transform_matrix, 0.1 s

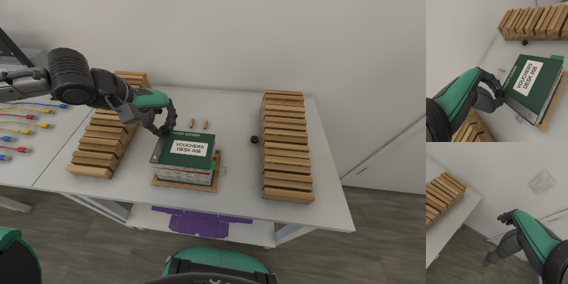R 404 -404 258, 1 1 -100, 100 0 1, 96, tips 15 -12 123, 21 106 124, 4 106 125, -13 107 122, -28 104 102. L 421 188 123, 0 2 -100, -85 53 1, 16, tips 15 -31 124, 24 -62 125, 6 -63 125, -10 -42 56, -22 -41 51. Base. Head 8 45. Camera 142 12 465, 59 10 -80, 14 -99 -2
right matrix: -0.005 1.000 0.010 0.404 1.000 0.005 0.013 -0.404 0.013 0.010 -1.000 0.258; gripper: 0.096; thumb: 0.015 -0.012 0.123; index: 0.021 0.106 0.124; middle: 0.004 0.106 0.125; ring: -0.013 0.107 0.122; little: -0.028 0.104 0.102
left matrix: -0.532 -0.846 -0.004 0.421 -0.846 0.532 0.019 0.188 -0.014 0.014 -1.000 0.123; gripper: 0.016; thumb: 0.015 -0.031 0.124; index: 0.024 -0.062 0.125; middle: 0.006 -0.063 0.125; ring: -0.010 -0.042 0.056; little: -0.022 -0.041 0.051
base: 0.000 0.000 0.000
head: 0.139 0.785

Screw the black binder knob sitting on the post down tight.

right matrix: -0.005 1.000 0.010 0.404 1.000 0.005 0.012 -0.404 0.012 0.010 -1.000 0.258
left matrix: -0.806 -0.592 -0.006 0.421 -0.592 0.806 0.011 0.188 -0.002 0.013 -1.000 0.122; gripper: 0.002; thumb: 0.018 -0.060 0.111; index: 0.021 -0.047 0.119; middle: 0.006 -0.048 0.119; little: -0.021 -0.041 0.052
head: 0.140 0.784
